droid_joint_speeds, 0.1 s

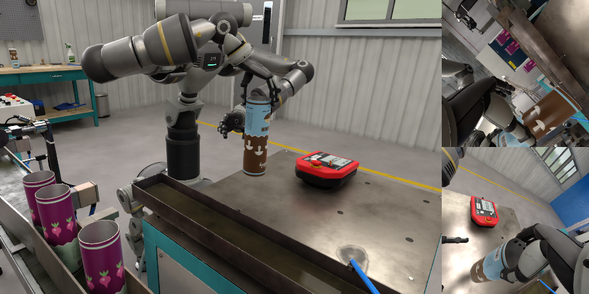R joints 105 67 -68 114 93 -69 3, 588 -216 377, 0 0 -100, 71 70 0, 57, tips 12 8 104, 18 75 105, 3 79 105, -11 75 102, -23 74 92. L joints 102 13 -121 119 -42 -55 30, 509 -182 261, 91 -42 0, 42 91 0, 81, tips 13 10 103, 18 -89 104, 3 -90 105, -11 -90 102, -24 -88 86. Torso joints 193. Camera 1017 -842 530, -62 70 -35, 74 67 2

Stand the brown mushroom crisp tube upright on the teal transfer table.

[-0.03, -0.01, -0.02, -0.01, -0.02, 0.02, 0.00, 0.48, 0.000, 0.000, 0.000, 0.000, 0.000, 0.000, 0.000, 0.000, 0.000, 0.000, 0.000, 0.000, 0.000, 0.000, 0.000, -0.27, 0.03, 0.38, -0.50, -0.06, 0.57, -0.01, 0.00, 0.000, 0.000, 0.000, 0.000, 0.000, 0.000, 0.000, 0.000, 0.000, 0.000, 0.000, 0.000, 0.000, 0.000, 0.000, 0.010]
